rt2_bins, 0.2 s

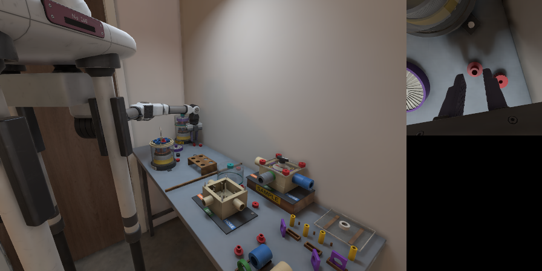R 895 -240 56, 7 4 -100, 51 -86 0, 26. Base. Camera -359 -486 491, 94 13 -31, 13 -99 -2

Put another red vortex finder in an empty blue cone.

0 128 128 128 128 127 128 195 128 128 128
